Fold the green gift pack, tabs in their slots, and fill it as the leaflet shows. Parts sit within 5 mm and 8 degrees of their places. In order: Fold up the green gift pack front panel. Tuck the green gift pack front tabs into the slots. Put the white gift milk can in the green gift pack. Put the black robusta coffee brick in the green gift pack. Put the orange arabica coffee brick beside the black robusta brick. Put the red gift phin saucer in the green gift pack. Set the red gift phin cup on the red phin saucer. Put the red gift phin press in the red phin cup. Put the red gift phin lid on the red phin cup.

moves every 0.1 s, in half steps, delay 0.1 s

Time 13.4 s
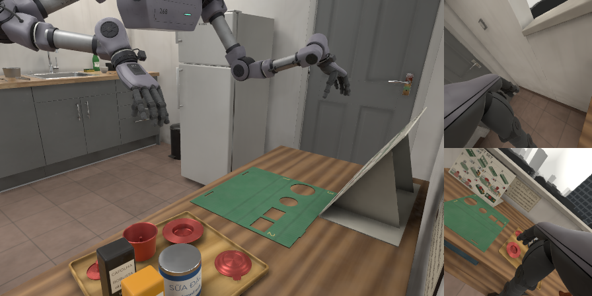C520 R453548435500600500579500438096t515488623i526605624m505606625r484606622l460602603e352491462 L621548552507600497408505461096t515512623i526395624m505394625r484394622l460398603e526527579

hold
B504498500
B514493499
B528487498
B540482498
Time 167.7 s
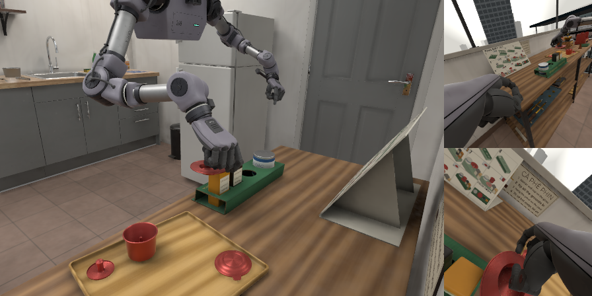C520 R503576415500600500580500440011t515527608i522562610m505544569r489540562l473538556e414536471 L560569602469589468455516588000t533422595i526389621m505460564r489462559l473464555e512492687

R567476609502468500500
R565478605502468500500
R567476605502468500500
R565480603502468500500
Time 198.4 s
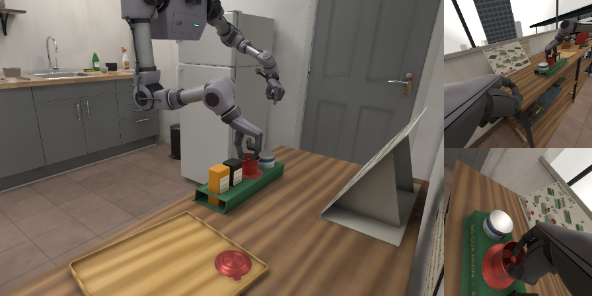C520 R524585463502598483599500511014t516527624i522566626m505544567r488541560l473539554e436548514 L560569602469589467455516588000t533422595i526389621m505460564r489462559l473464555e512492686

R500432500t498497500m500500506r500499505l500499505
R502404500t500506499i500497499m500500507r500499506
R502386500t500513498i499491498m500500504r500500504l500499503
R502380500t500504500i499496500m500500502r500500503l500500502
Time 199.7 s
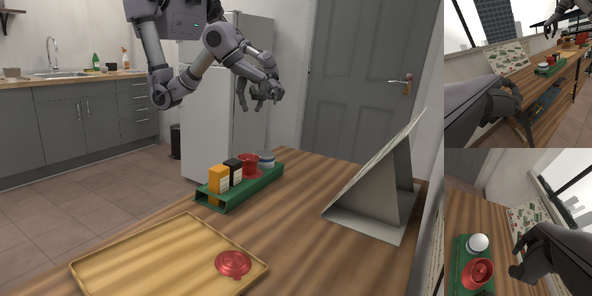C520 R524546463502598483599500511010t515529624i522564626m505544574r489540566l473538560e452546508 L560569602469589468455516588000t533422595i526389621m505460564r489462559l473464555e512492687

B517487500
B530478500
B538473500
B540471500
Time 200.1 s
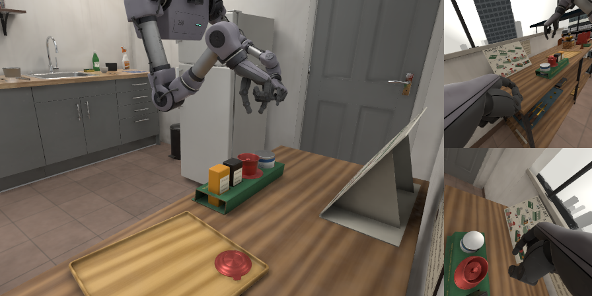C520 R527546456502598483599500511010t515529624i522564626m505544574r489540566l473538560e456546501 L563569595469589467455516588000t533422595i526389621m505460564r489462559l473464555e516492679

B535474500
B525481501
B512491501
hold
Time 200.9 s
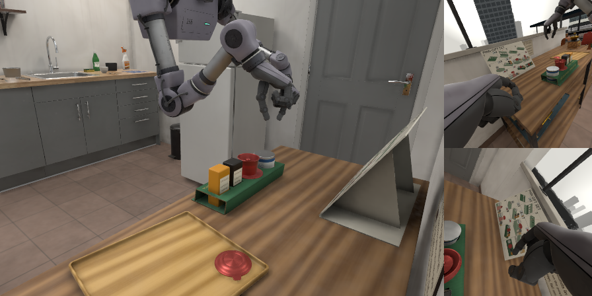C520 R536546439502598483599500512010t515529624i522564626m505544574r489540566l473538560e465546484 L572569578469589467455516588000t533422595i526389621m505460564r489462559l473464555e524492662

hold
Rt500499500i500501500
Rt500491502i501510502
Rt500481502i502525502
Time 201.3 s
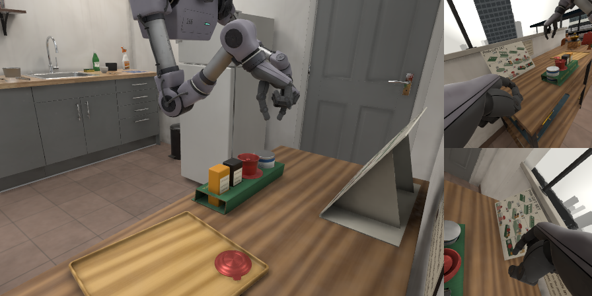C520 R536546439502598483599500512013t515527625i522567626m505544574r489540566l473538560e465546484 L572569578469589467455516588000t533422595i526389621m505460564r489462559l473464555e524492662

Rt500468500i503531500
Rt500468498i503529497
Rt500477497
Ri501509498
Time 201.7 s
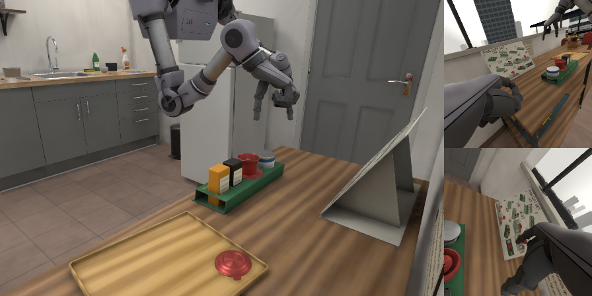C520 R536546439502598483599500512062t515495625i525600626m505544574r489540566l473538560e465546484 L572569578469589467455516588000t533422595i526389621m505460564r489462559l473464555e524492662

Rt500496499
hold
R498504494t500502501i499495501
R493512482t500506501i499492501
R488526465498502500500t500509501i499490500
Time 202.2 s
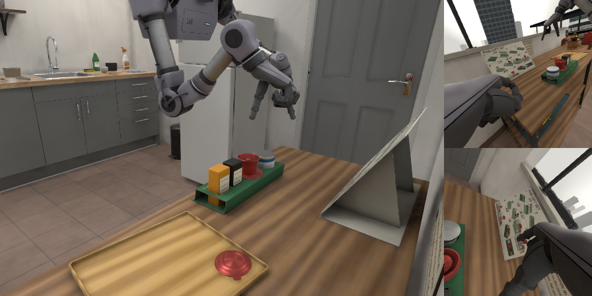C520 R536546438502598483599500512070t515488623i526603625m505544574r489540566l473538560e464546483 L572569578469589468455516588000t533422595i526389621m505460564r489462559l473464555e524492662

R481542441498504500500t500511501i499494499
R474554423498506500500t500511500
R468564407496506500500t500507499i500496497
R467570401496506498500t500504497i500493493
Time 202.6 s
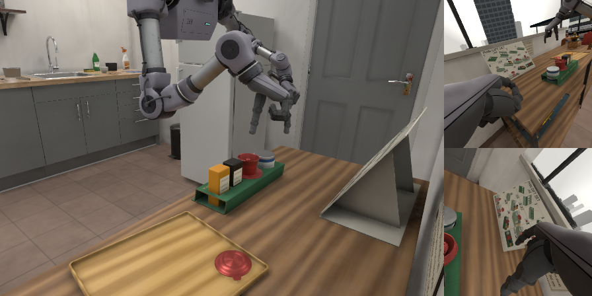C520 R532554427501598482600501509051t515501626i525591626m505544574r489540566l473538560e450546468 L572569578469589467455516588000t533422595i526389621m505460564r489462559l473464555e524492662

R467570401496506498500t500505493i499491489
R467570401496508498500t500508489i499491486
R467572399496508498500t500510486i499491490
R467570401496506498500t500510490i499490495
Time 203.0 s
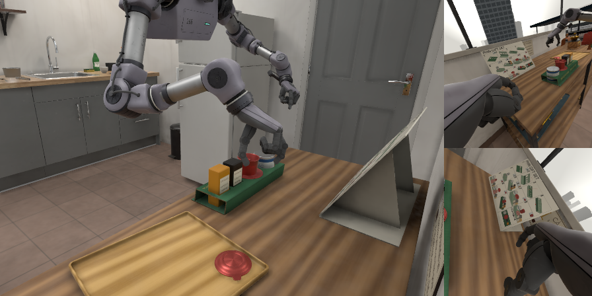C520 R524571403500598479600501503036t515511617i524579613m505544574r489540566l473538560e430538448 L572569578469589467455516588000t533422595i526389621m505460564r489462559l473464555e524492662

R467572399496506498500t500510494i499490498
R467570399496506498500t500510498i499495500
R467570399496508500500t500506499i499496500
R469568403494508500500
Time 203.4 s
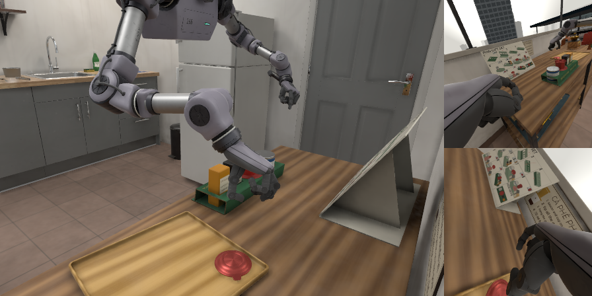C520 R517586382500597477600500499019t515523609i523569610m505544574r489540566l473538560e430533440 L572569578469589467455516588000t533422595i526389621m505460564r489462559l473464555e524492662

R474562413494506500500
R479550431496504500500t500501500
R484534451
R491522470498502500500t500499500
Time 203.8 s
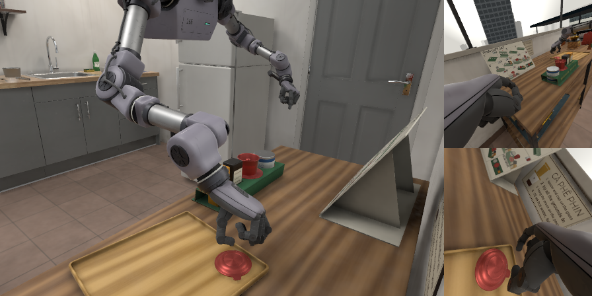C520 R512597366499597475600500495016t515525608i523567610m505544574r489540566l473538560e437531436 L572569578469589467455516588000t533422595i526389621m505460564r489462559l473464555e524492662

Rt500500499i500497499m500500499r500500499l500500499
Rt500501500i500501500m500500501r500500501l500499500
Rt500501500i500501500r500500501
Rm500500501r500500501
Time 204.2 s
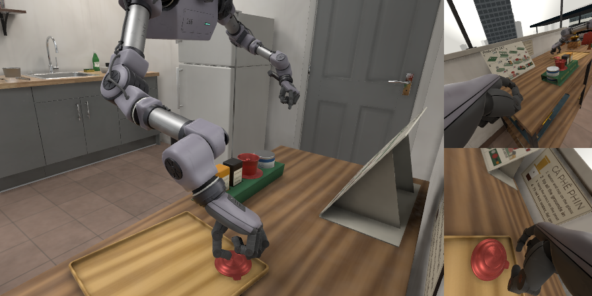C520 R511600362498597474600500494015t515525608i523566609m505544574r489540566l473538559e439531435 L572569578469589467455516588000t533422595i526389621m505460564r489462559l473464555e524492662

R500506498
R498520494l500501500
R498532492
R500542490500498500500
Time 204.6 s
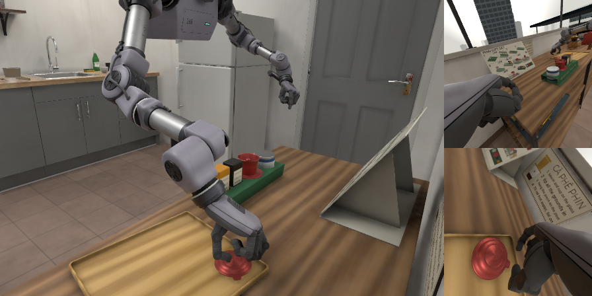C520 R510602361498597474600500494015t515526608i523567610m505544575r489540567l473537560e441531435 L572569578469589467455516588000t533422595i526389621m505460564r489462559l473464555e524492662

R500538490t500503500i500497500
R500522494t500505500i500495500
R500510498
Ri500496500
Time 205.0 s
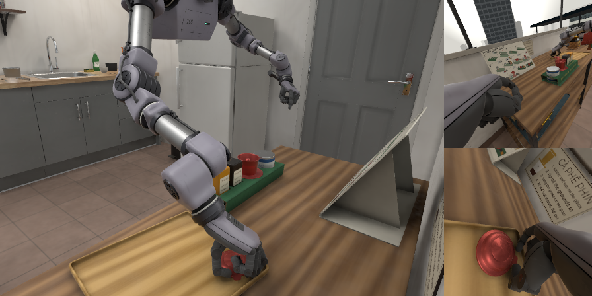C520 R510609360499597474600500495012t515528608i522565609m505544575r489540567l473538560e447530434 L572569578469589467455516588000t533422595i526389621m505460564r489462559l473464555e524492662

Ri500495500
Rt500501500
Rt500502500i500495500
Rt500503500i500495500
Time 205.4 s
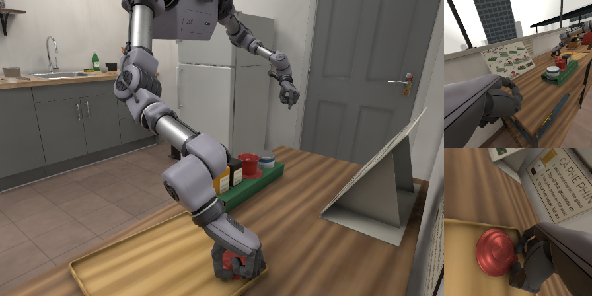C520 R510610360498597474600500495006t516531608i522559609m505544575r489540567l473538560e448530434 L572569578469589467455516588000t533422595i526389621m505460564r489462559l473464555e524492662

Rt500504500i500495500
Rt500504500i500495500
Rt501503498i500497498m500500499r500500499
Rt501512494i499490493m500500497r500500497l500500498
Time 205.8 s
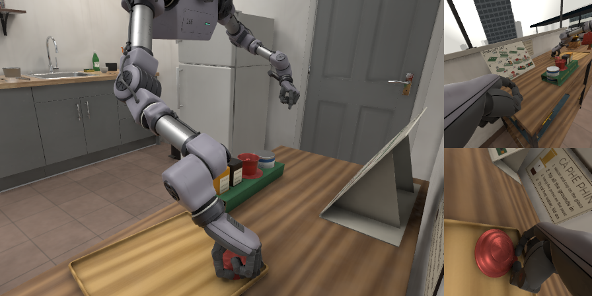C520 R510610360498597474600500495002t515532609i522555610m505544575r489540567l473538560e448530434 L572569578469589467455516588000t533422595i526389621m505460564r489462559l473464555e524492662

Rt503519489i499484487
Rt503522488i498482486m500500497r500500497l500500497
Rt504523488i499480486m500500497r500500497
Rm500500497r500500497l500500498
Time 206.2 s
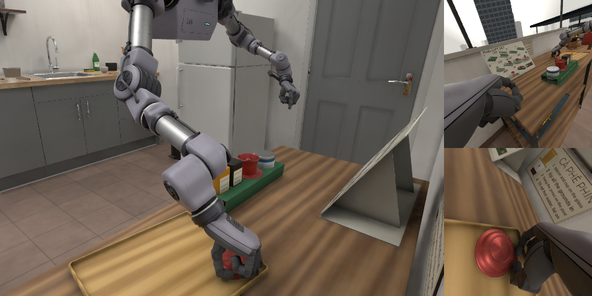C520 R510610360498597474600500495002t515532609i522555610m505544571r489540563l473538557e448530434 L572569578469589467455516588000t533422595i526389621m505460564r489462559l473464555e524492662

Rt504523487m500500497r500500497l500500498
R500500500m500500497r500500497l500500498
R500494500
R500482500i499480485m500500497r500501497l500501498
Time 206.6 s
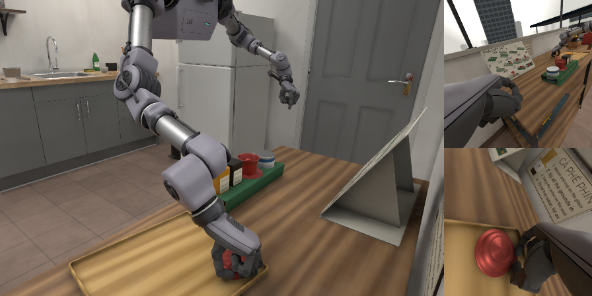C520 R510609360498597474600500495002t515533609i522555610m505544567r489540559l473538555e448530434 L572569578469589467455516588000t533422595i526389621m505460564r489462559l473464555e524492662

R500466500
R500448498m500500497l500501498
R500426498r500501499l500501498
R500408500
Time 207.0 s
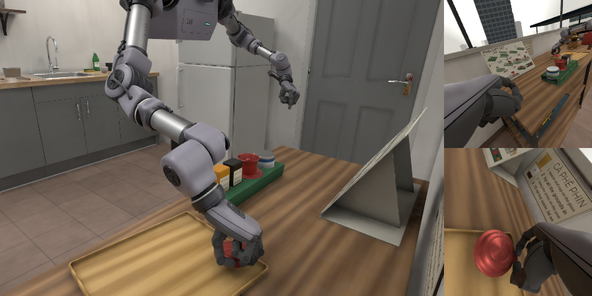C520 R510600360498597474600500495002t515533609i522555610m505544564r488541557l473539553e442530434 L572569578469589467455516588000t533422595i526389621m505460564r489462559l473464555e524492662

R498394500m500501499r500501499
R500388498
R500384498
R500392500
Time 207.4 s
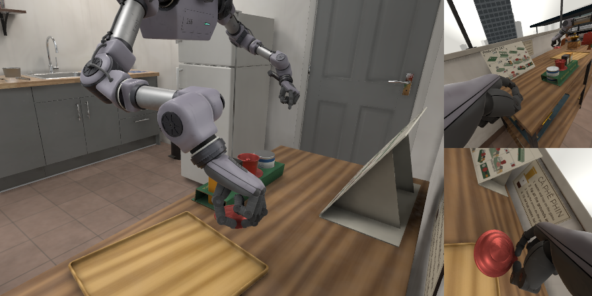C520 R510574359498597474600500495002t515533609i522555610m505545563r488542556l472540551e428522427 L572569578469589467455516588000t533422595i526389621m505460564r489462559l473464555e524492662

R500402500
R500422500
R500446500
R500468500
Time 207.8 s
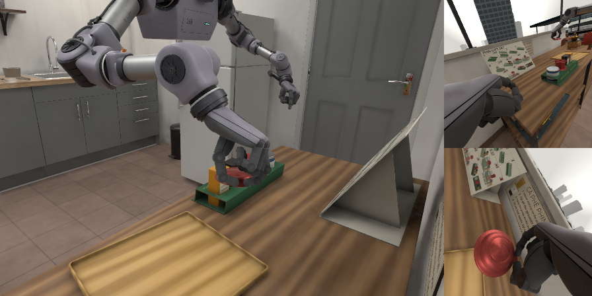C520 R510558360498597474600500495002t515533609i522555610m505545563r488542556l472540551e423514421 L572569578469589467455516588000t533422595i526389621m505460564r489462559l473464555e524492662

hold
hold
hold
B497503504
B489510516
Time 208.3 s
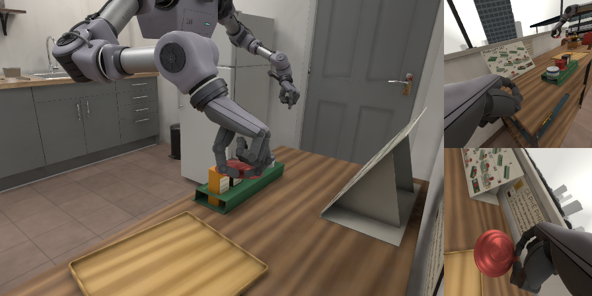C520 R510555360498597474600500495002t515533609i522555610m505545563r488542556l472540551e422511420 L572569578469589467454516588000t533422595i526389621m505460564r489462559l473464555e524492663

B477520533
B466528547
B462531553
B464530550
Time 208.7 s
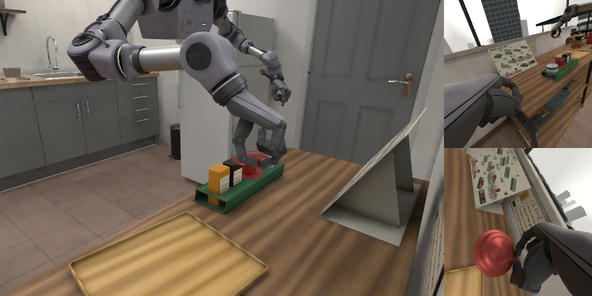C520 R522555375501597474600500504002t515533609i522555610m505545563r488542556l472540551e428511427 L564569598472589465447516583000t533422595i526389621m505460564r489462559l473464555e509492678

B472524540
B484513523
hold
hold
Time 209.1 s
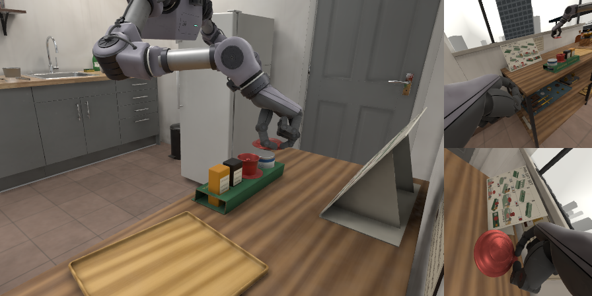C520 R534556399504597475599501516002t515533609i522555610m505545563r488542556l472540551e435511439 L549569626476589462437516576000t533422595i526389621m505460564r489462559l473464555e485492698

hold
hold
hold
hold
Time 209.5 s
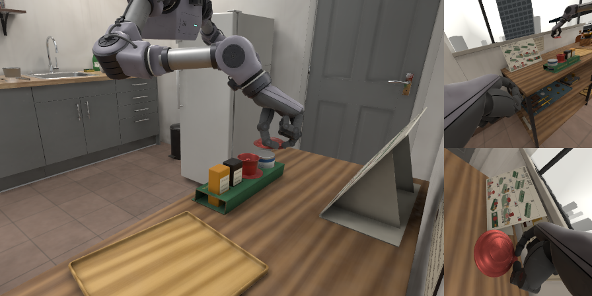C520 R534556398504597475599500515002t515533609i522555610m505545563r488542556l472540551e435511438 L550569624476589462438516576000t533422595i526389621m505460564r489462559l473464555e486492697

hold
hold
R497506512500506500500
R491512528500514500500
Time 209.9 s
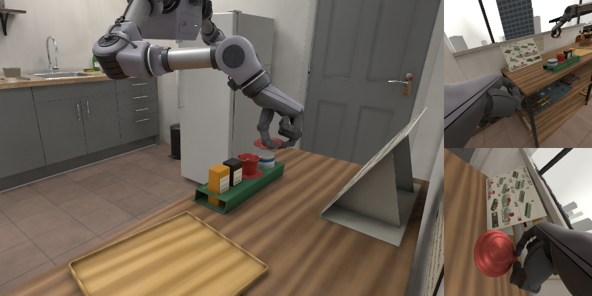C520 R534556398504597475599500515002t515533609i522555610m505545563r488542556l472540551e435511439 L550569624476589462437516576000t533422595i526389621m505460564r489462559l473464555e486492697

R484524551500526500500
R479534569500536500500
R474544587500544500500
R471548597500550500500
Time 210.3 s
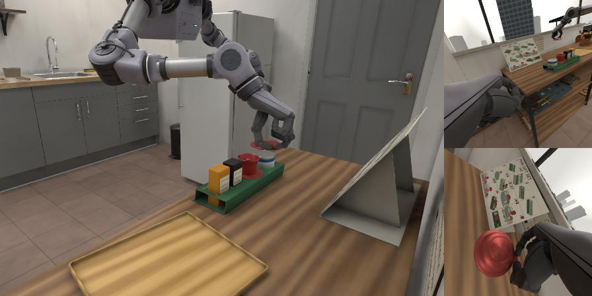C520 R531560408499597474600500497002t515533609i522555610m505545563r488542556l472540551e430517444 L550569624476589462438516576000t533422595i526389621m505460564r489462559l473464555e486492697

R469550604500554500500
R469548602500554500500
R469548604500554500500
R469550602500552502500
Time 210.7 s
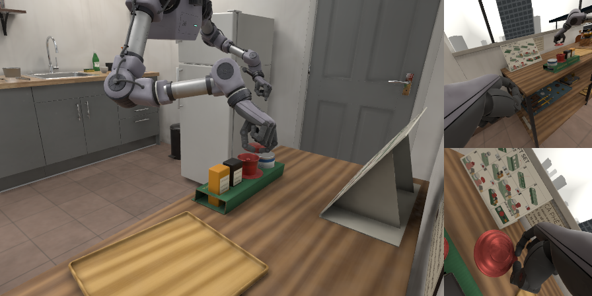C520 R523571432489597477589499455002t515533609i522555610m505545563r488542556l472540551e430542480 L550569624476589462438516576000t533422595i526389621m505460564r489462559l473464555e486492697

R472546591500548502500
R476538579500542502500
R483526555498528502500
R490518535498518502500
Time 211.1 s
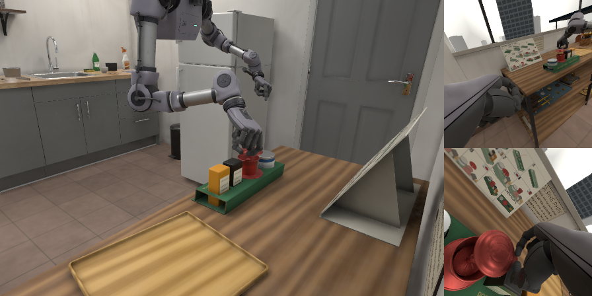C520 R518580449483597482572500430002t515533609i522555610m505545563r488542556l472540551e435548505 L550569624476589462438516576000t533422595i526389621m505460564r489462559l473464555e486492697

R495510516500510502500
R498504506
hold
hold
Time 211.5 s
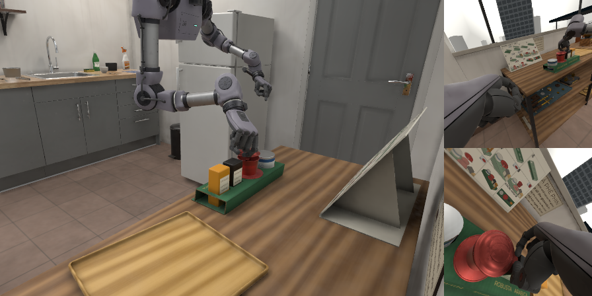C520 R516582454480597483565500424002t515533609i522555610m505545563r488542556l472540551e436548513 L550569624476589462437516576000t533422595i526389621m505460564r489462559l473464555e486492697

hold
R502504500
R504506500
R504508500
R502510500
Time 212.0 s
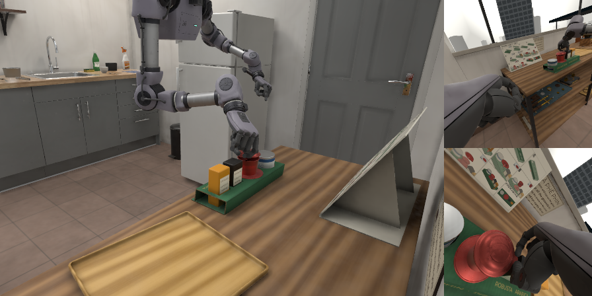C520 R517583454480597483565500424002t515533609i522555610m505545563r488542556l472540551e437548513 L550569624476589462437516576000t533422595i526389621m505460564r489462559l473464555e486492697

R500512500
R498512500
R500512500
R500508500
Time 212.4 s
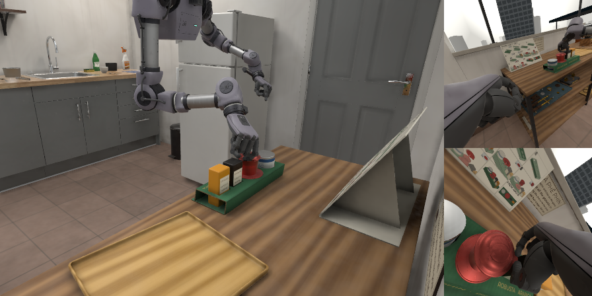C520 R517585454480597483565500424002t515533609i522555610m505545563r488542556l472540551e436548513 L550569624476589462437516576000t533422595i526389621m505460564r489462559l473464555e486492697

hold
hold
Rt504521488i499482487r500501500l500501499
Rt501510495i499491495
Rt500499500i500499500r500499500l500499500
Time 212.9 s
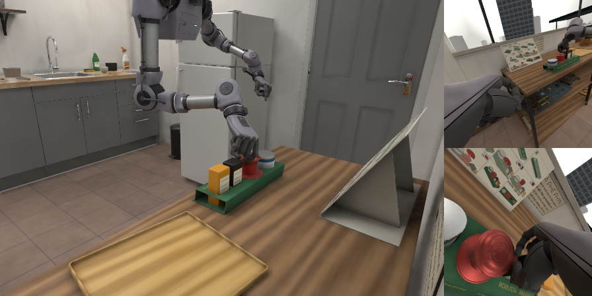C520 R517586454480597483565500424002t515533609i522555610m505545563r488543556l472540551e436548513 L550569624476589462437516576000t533422595i526389621m505460564r489462559l473464555e486492697

Ri500501500r500499500l500499501
Rt500499500
Rt500498500i500502500
Rt500497500i500506500m500499504r500499504l500499503
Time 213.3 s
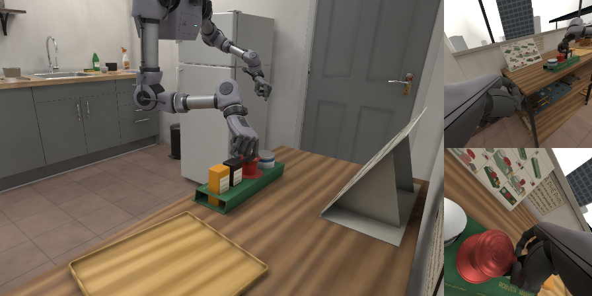C520 R517586454480597483565500424003t515532609i522556610m505545563r488542556l472539551e436548513 L550569624476589462437516576000t533422595i526389621m505460564r489462559l473464555e486492697

Rt500494499i501508499m500498507r500499505l500499505
Ri501509499m500498508r500500507
Rt500497499m500500506r500499506l500499505
Rt501500500i500502500m500501504r500499505
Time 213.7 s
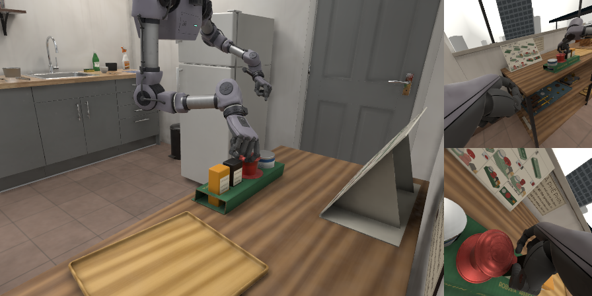C520 R517586454480597483565500424011t515527609i522563609m505543569r489541561l473538556e436548513 L550569624476589462437516576000t533422595i526389621m505460564r489462559l473464555e486492697

Rt500501500m500501503
Rl500500501
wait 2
R500498500
R500492500
